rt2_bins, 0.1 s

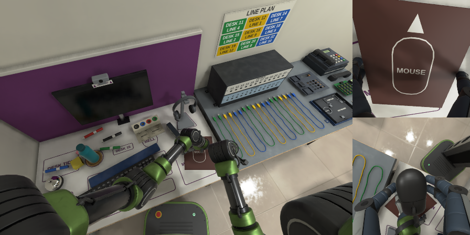R 340 -243 918, -13 -16 -98, -77 64 0, 56, tips 0 -37 145, 12 37 147, -12 36 147. L 459 -137 750, 1 0 -100, 0 -100 0, 126, tips 0 97 131, 12 -96 133, -12 -96 133. Base. Head 0 57. Camera 102 -1 1689, 54 0 -84, 0 -100 0

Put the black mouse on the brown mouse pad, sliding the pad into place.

0 128 128 128 128 128 128 172 128 128 128 128 128 128 128 128 128 124 131 128 128 129 135 0 128 128 128 128 128 128 128 128 128 128 128 128 128 128
